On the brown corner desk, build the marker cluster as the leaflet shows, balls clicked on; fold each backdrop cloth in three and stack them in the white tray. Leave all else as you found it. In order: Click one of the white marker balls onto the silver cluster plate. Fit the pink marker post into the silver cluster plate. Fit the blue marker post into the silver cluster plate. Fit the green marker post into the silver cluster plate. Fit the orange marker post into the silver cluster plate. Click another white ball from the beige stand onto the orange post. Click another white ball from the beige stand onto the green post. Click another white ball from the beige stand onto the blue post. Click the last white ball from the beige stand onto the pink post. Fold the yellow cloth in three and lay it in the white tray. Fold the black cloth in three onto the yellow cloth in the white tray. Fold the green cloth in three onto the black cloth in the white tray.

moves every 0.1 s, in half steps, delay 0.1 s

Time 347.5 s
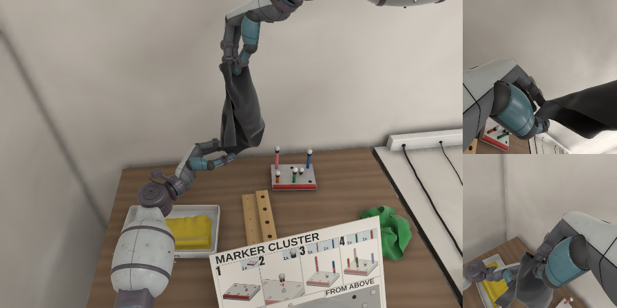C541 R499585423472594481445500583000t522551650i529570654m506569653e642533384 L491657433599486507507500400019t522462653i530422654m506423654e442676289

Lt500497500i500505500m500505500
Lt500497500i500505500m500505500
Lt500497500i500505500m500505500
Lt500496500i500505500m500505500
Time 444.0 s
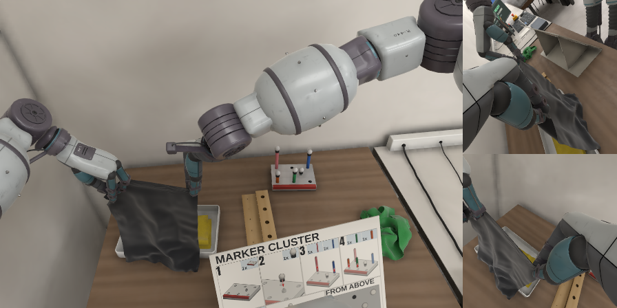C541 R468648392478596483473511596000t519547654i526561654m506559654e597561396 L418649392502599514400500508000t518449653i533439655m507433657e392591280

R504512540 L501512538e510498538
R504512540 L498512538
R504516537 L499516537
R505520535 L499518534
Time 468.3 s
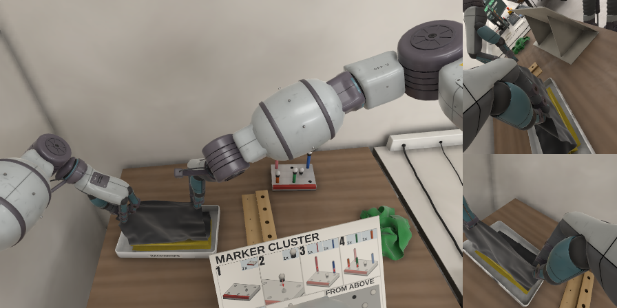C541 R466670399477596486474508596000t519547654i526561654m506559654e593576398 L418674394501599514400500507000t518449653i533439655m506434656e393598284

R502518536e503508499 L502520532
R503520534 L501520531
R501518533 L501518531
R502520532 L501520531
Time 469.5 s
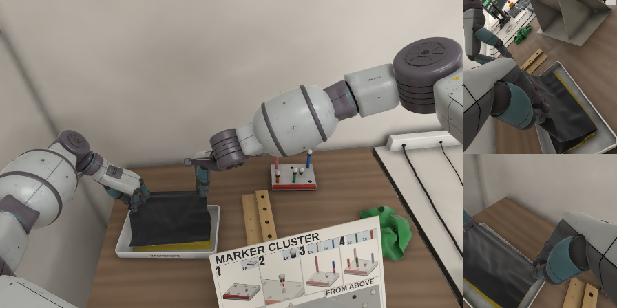C541 R467683421477596486473508596000t519547654i526561654m506559654e594584398 L418687413501599514400500507000t517449653i533439655m506434657e402607305

R504530525 L501530526
R503528527 L500526528
R502530524 L500530523
R502532524e491516499 L499530525
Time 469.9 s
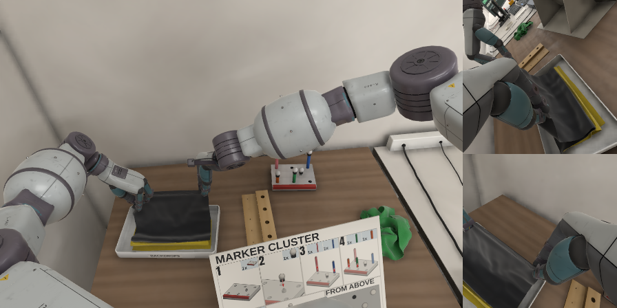C541 R468688426477596486473508596000t519547654i526561654m506559654e594588398 L419692418501599514400500507000t517449653i533439655m506434657e407609312

R501528526 L499528525
R503528527 L499530525
R504528525 L501528526
R504524521 L501522522
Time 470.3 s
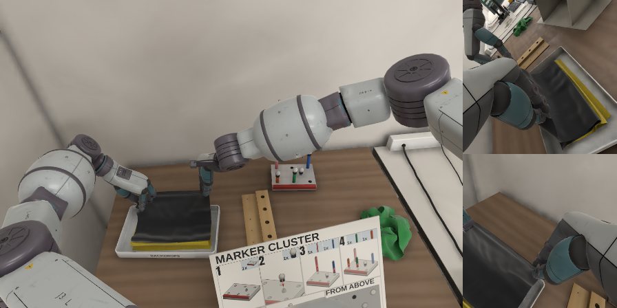C541 R468694431477596486473508596000t519547654i526561654m506559654e592592397 L419698423501599514400500507000t517449653i533439655m506434657e412613318

R503520515 L501516514
L500508507
hold
R501500498 L498500499
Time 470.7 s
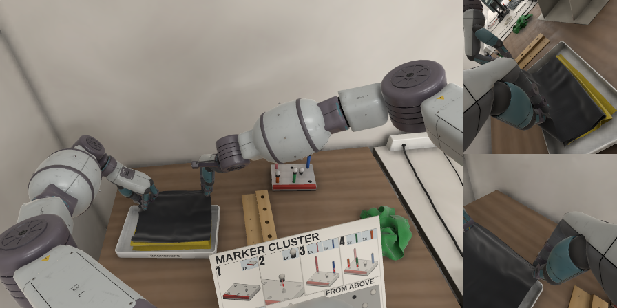C541 R468698435476596486473508596000t519547654i526561654m506559654e591595397 L419702427501599514400500507000t517449653i533439655m506434657e416615323

hold
hold
hold
hold
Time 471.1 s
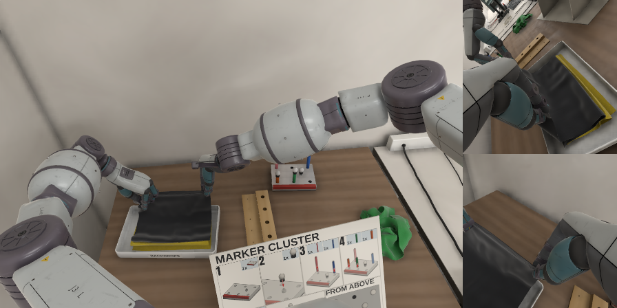C541 R468698435476596486473507596000t519547654i526561654m506559654e591595397 L419702427501599514400500507000t517449653i533439655m506434657e416615323

hold
R500504496 L498502496
R500508488 L495506492502500501500
R498514480 L494514487503500499500
R496516475498500499500e494502499 L494516483505500499500
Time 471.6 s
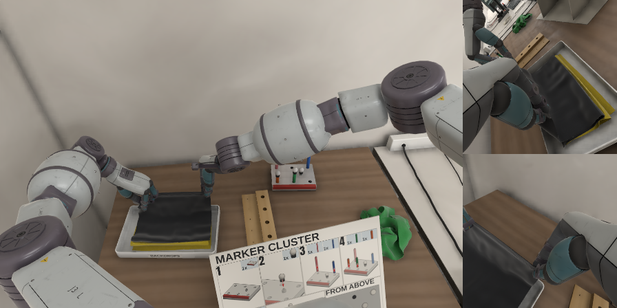C541 R468699434476596486473507596000t519547654i526561654m506559654e591596397 L419703426501599514400500507000t517449653i533439655m506434657e415615322

R497518473 L494516478505500499500
R498514471497498498500 L494514478504500500500
R498514468 L495512476504500500500e481498470
R499512469 L498512476505500499500e480496467
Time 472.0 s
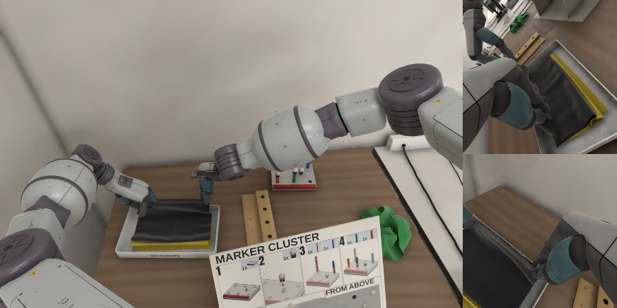C541 R467702429477596485474508596000t519547654i526561654m506559654e590597397 L418705423501598517400500508000t518449653i533439655m506434657e412617317

R499514469499500497500 L496510475505500499500
R499514469498500496500 L498510476505500499500
R499514467 L496510475
R500512468497500498500 L496512475504498498500
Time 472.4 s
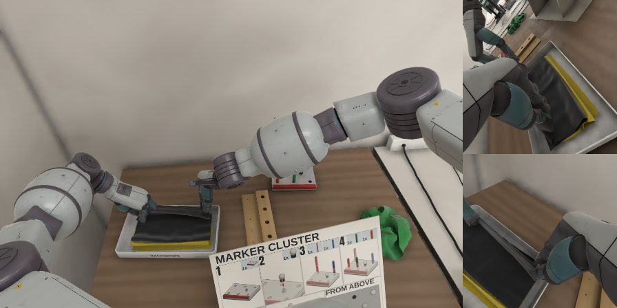C541 R467705422478596484473510596000t519547654i526561654m506559654e589599396 L418708418501598521400499508000t518449653i533439655m506434657e408616310

R499514469e492502498 L497512477505498499500
R498516471497500498500 L499512478505500499500
R498518471 L496514479504500500500
R500524472498498496500 L498518480503500499500
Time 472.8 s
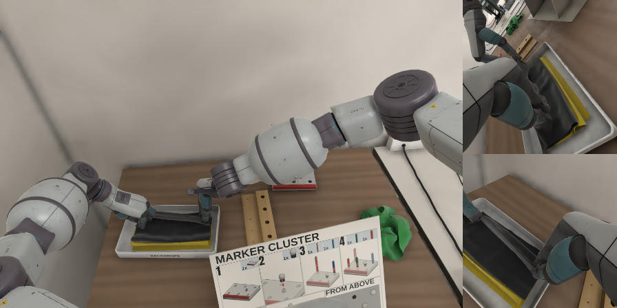C541 R466707416479596482474512596000t519547654i526561654m506559654e588600396 L417710413502597524400500507000t518449653i533439655m506434657e405617304

R501524475498498496500 L498516483503500499500
R502522478498500496500 L497516485503500499500
R500518479498500496500 L497514485503500499500
R500514484 L497510489
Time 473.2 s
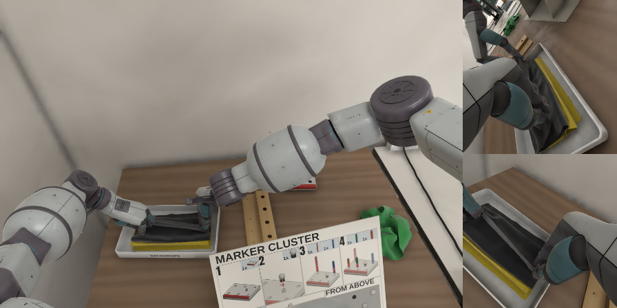C541 R466712410481596480473514595000t519547654i526561654m506559654e587603395 L417714410502596526400499508000t518449653i533439655m507434657e404618300

R501508491498500499500 L496504495503498499500
L498502499
hold
hold
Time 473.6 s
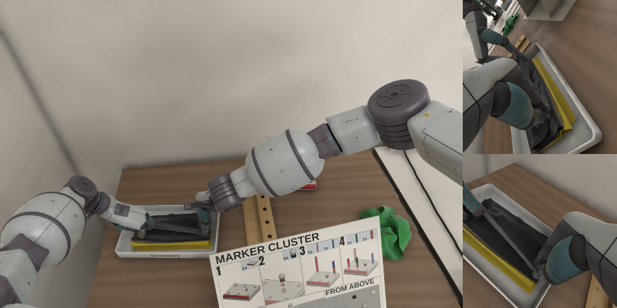C541 R466714408482596479474516595000t519547654i526561654m506559654e586604394 L417715408502596528400499508000t518449653i533439655m507433657e403619298

hold
Ri503483493 Lt506476491
Rt504519493i503490496m500500498 Lt505485494i497509496m500506495
Rt503502498i504506500m500511500 Lt504502499i498495500m499495498
Rt502490499i503516501m500513500 Lt504513500i498484500m499489498
Rt501488500i501517500m500515501 Lt505516501i499482501m500489499
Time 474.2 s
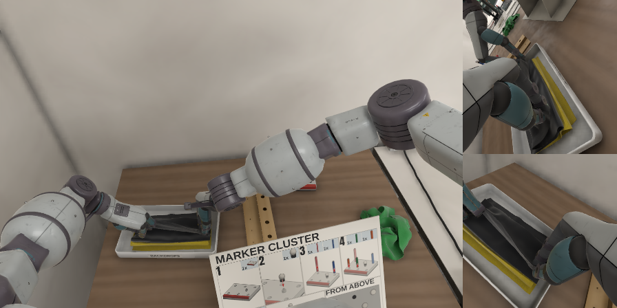C541 R466714408482596479474516595000t520548653i529564655m506563653e586604394 L417715408502596528400499507000t517449652i532437655m506431656e403619298

Rt501488501m500511501 Lt503514501i498485500
Rt500495500i500504499 Lt500505500i499495499m500497500
Rt500499500 Li500500499
Ri500499500
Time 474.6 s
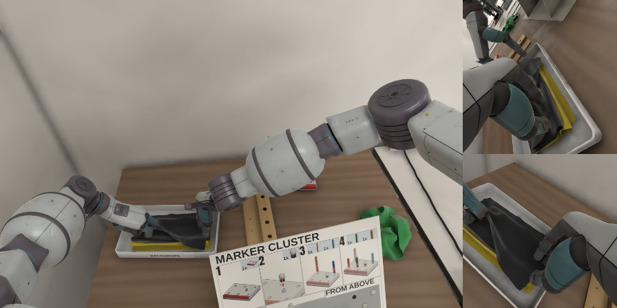C541 R466714408482596479474516595023t521536653i530580655m506579654e586604394 L417715408502596528400500507024t522464653i530419655m506420655e403619298

hold
hold
hold
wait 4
R501494498i500501500 L499494497
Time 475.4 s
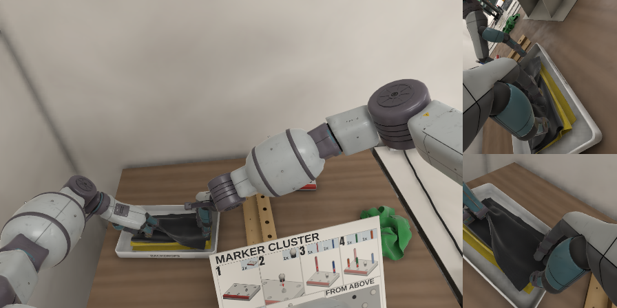C541 R466714408482596479474516595022t521536653i530579655m506579655e586604394 L417715408502596528400500507023t521464653i530420654m506420654e403619298

R499488497t500499500i500502500m500502500e498486503 L500488493t500501500i500499500m500499500
R500480496 L498480487
R500476493 L498478483t500502500i500498500m500498500
R500472493t500499500i500501500 L499474486
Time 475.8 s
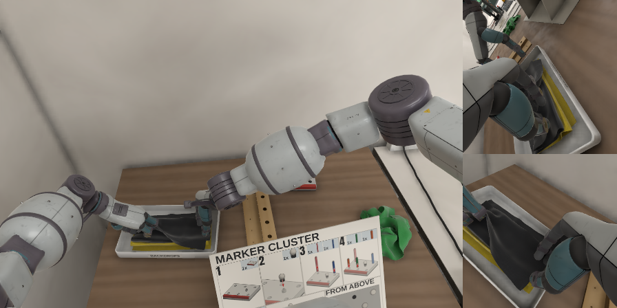C541 R466711407482596479474516595025t521535653i530581655m506581655e586602395 L417712407502596528400500507024t521464653i530420654m506420654e402618296

R500470496t500498500i500501500m500501500 L500472488e489480487
R500472496 L501472491e490478489
R499472497i500501500 L501470494t500501500i500499500m500499500
R499474495 L500472493
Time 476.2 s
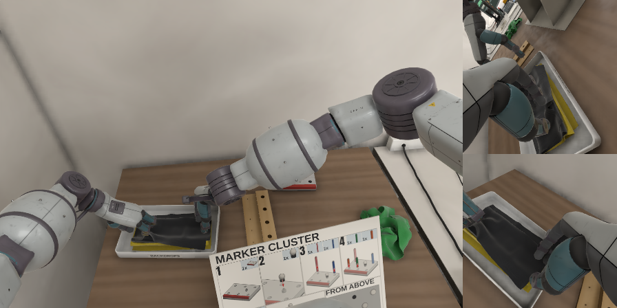C541 R466705406482596479474516595028t521534653i530582655m506582655e587598396 L417706404501596528400499507027t521466653i530418654m506418654e399614292

R499472497i500501500m500501500 L498472492m500499500
R499470497e501474503 L500470493
R502474497 L500472493
R500478496 L499476495
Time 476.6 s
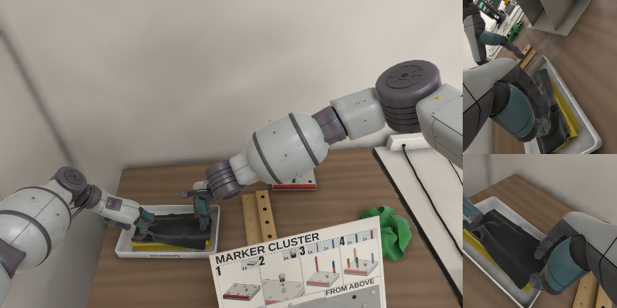C541 R466700406482596479474516595029t521534653i530583655m506583655e588595396 L417701403502596528400500507028t521466653i530418654m506417654e398611289

R501484498 L500484496
hold
R499498502 L500496500
hold
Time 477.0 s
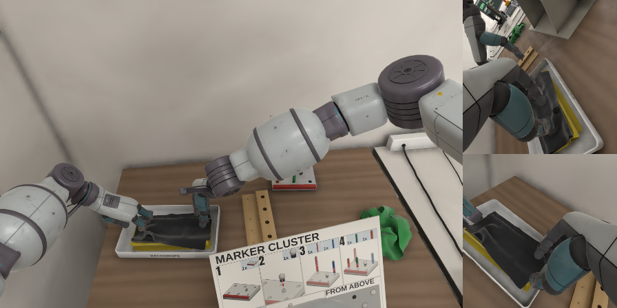C541 R466696405482596479474516595029t521534653i530583655m506583655e589592397 L417697402502596528400500507028t521466653i530418654m506417654e397609288

hold
R500504504501502498500t500498500i500501500m500501500 L502504501498500499500m500501500
R498510511504506498500 L504506505496500500500t501497500i499501500
R497518521508510495500i500502500m500502500 L507510509493500500500t500500501i499500500
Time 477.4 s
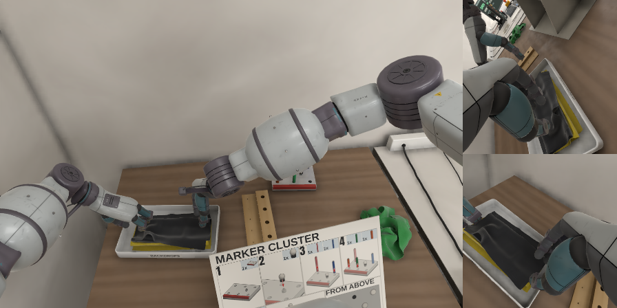C541 R466696406482596479474516595029t521533653i530583655m506583655e588592397 L417697402502596527400500507028t521466653i530418654m506417654e397610288

R497522528509512493500m500501500 L506512510493500500500t500497500i500503500m500504500
R494524529509512493500t501498500i500502500m500502500e470508492 L507514509493500500500t500497500i500504500
R494524529509514493500i500501500m500501500e468510491 L508514510493500500500t500495500m500505500
R495522527509514493500t500498500i500502500m500502500e468512491 L508512510492500502500t500496500i500504500
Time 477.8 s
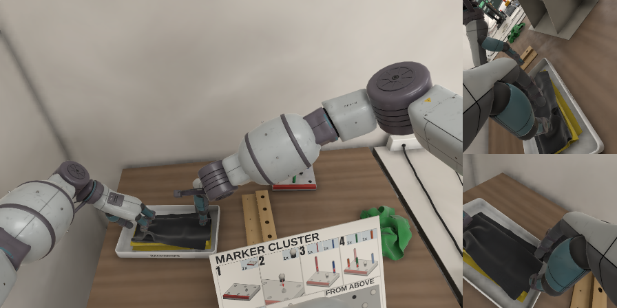C541 R466701411485598485482512598033t521531653i530585655m506585655e583595395 L418700403502597523400500507023t521464653i530420654m506421654e399611292

R497524528509514493500t500499500i500501500m500501500e469516489 L508512510490500501500t500496499m500502499
R497526528510514494500t500498500i500502500m500502500 L508512510490500501500t501489497i500507498m500504498
R495526525510512494500e475532488 L508512510493500500500t500499500i500501500m500503500
R496530519506510497500 L508514510493500500500t500500501i500502501m500503501
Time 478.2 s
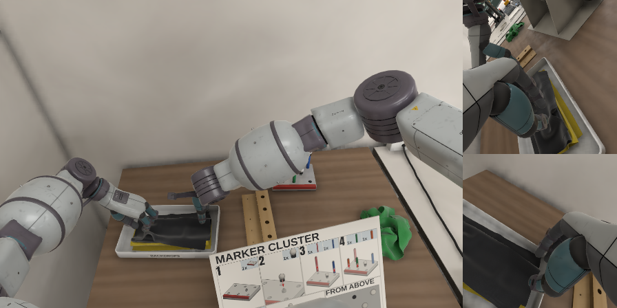C541 R465707418488599493493506600038t521529653i530587655m506587655e577598393 L420703405501599516400500507008t522455652i530427653m506426653e401612298

R497534512504506498500 L508514510492500502500t499501501m500503501
R499534509 L507512511492500502500i500504500m500504500
R502538504 L508512510493500500500t500497500i500506500m500505500
R502534501 L508512507493500500500t500497501m500505500
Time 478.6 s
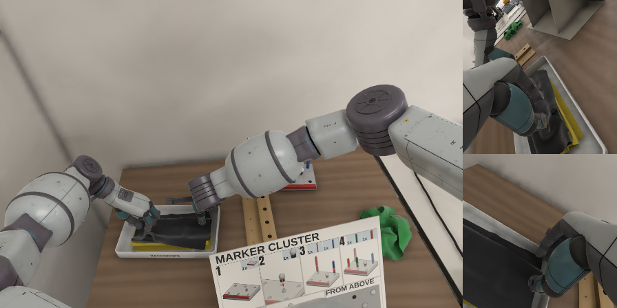C541 R464712421490599496497504600039t521528653i530588655m506588655e574605391 L421705407501599511400500508007t521456653i530428655m506429654e404614303

R499522502e503526495 L504508505495500501500t500497501i500505500m500505500
R500512500 Lt500496500i500505500
Lt500496500i500502500m500501500
Lt501492498i500505498m500502499
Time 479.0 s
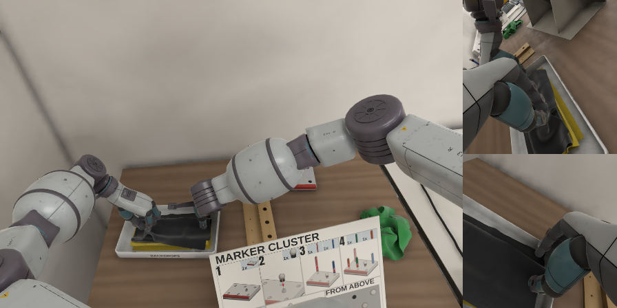C541 R465718421490599496497504600039t521528653i530588655m506588655e574610390 L422707408500600507400500508000t521452653i530434655m506435654e406615307

L500500500t501485495i500510496m500505498
Lt502483494i499512496m501506498
R500504500 L500508500t501492498i499507498m500502500
R498508499 L498514499t500500499i500502499m500498500
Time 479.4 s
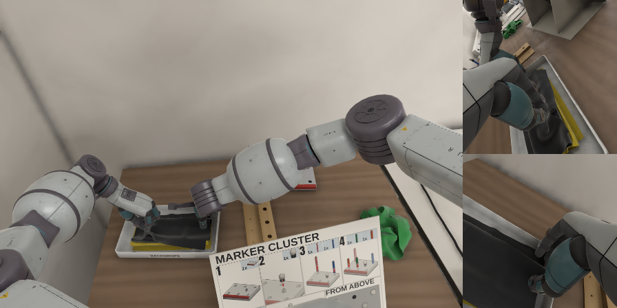C541 R465718421490599496497504600039t521528653i530588655m506588655e574610390 L422707408500600507400500507000t521448653i530435655m506438653e406615307

R499510497 L497516498t500500499i501501499m500498500e503502506
R499508497 L496514500
L495512501t501497499i500502499
R500502500t500503500i500498500m500498500 L494516499
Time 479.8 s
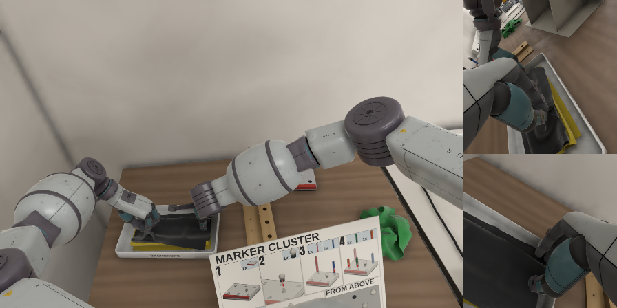C541 R465719421490599496497504600039t521528653i530588655m506588655e573611389 L422710408500600507400500507000t521450652i531435655m506437653e406616307

L493514500
Rt501509498i500494499m500497499 L493510500i500503500m500502501
Rt500502500i500498500m500497500 L493510500t501489497i499508497m500504499
Rt500503500i500496500m500495500 L493510500t503480493i499515494m500507497
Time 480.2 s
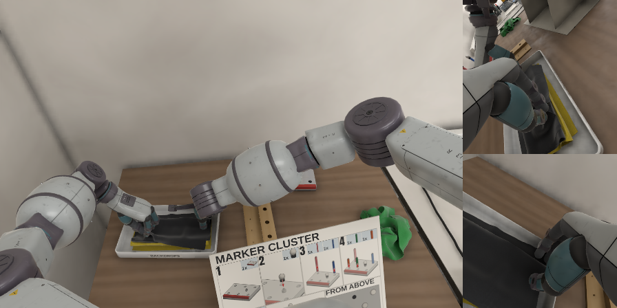C541 R465720421490599496497504600032t522532653i530585654m506586654e573611389 L420713408500600507400500508000t521450652i530435655m506437654e407617308

Ri500497500 L493508500t503477491i498516493m500507496
Rt500503500i500495500m500495500 L493508500
Rt500503500i500496500m500495500 L493506500
Rt500503500i500496500m500495500 L493506500
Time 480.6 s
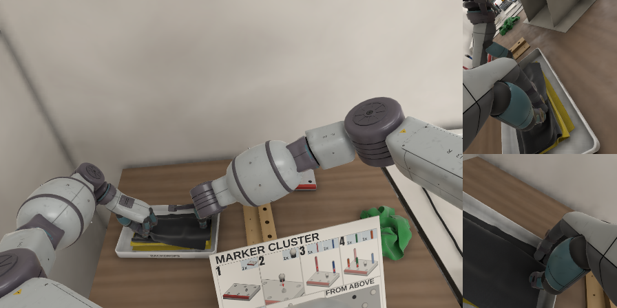C541 R465720421490599496497504600023t522536653i530580654m506580655e573611389 L419715408500600507400500507000t519447652i528436655m505439653e408618309

Rt499503500i500496500m500496500 Lt505479492
Rt499503500i500496500
Rt500504500i500498500
Rt500504500i500495500m500496500
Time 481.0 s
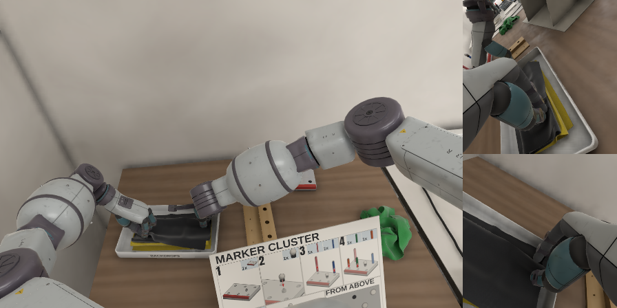C541 R465720421490599496497504600015t521539653i530575654m506575655e573611389 L418715408500600507400500507000t519447652i527435655m505439653e408619309

Rt500504500m500495500
Rt500504500i500495500m500495500
Rt500504500i500495500m500495500
Rt500504500i500495500m500494500
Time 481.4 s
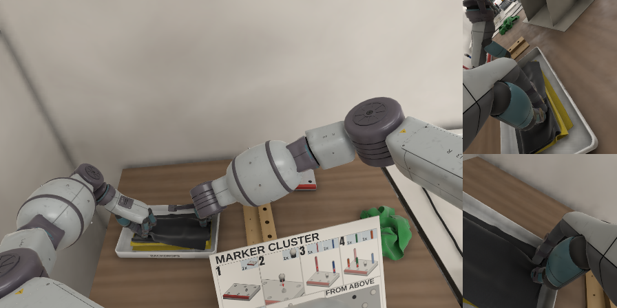C541 R465720421490599496497504600006t522543653i530570655m506571655e573611389 L418715408500600507400500507000t519447652i527435655m505439653e408619309

Rt500505500i500494500m500493499
Rt500507500i500494500m500492499
Rt500503499m500498499
Rt501511496i500492497m500496498
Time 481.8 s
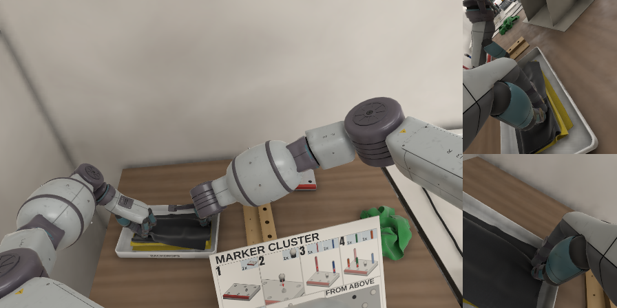C541 R465720421490599496497504600000t522548654i530564655m506563655e573611389 L418715408500600507400500507000t519447652i527435655m505439653e408619309

Rt502521492i499486494m500492496
Rt502525491i499483493m501491496
hold
hold
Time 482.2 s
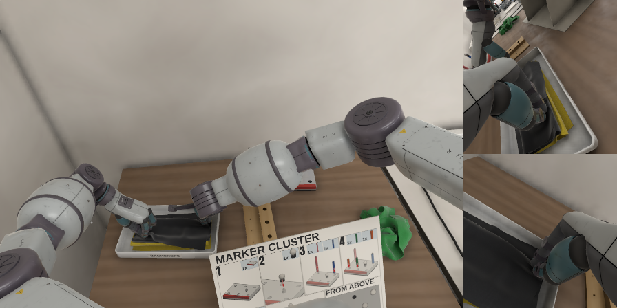C541 R465720421490599496497504600000t521553652i532562655m506558652e573611389 L418715408500600507400500507000t519447652i527435655m505439653e408619309

hold
Ri495485493
hold
hold
hold
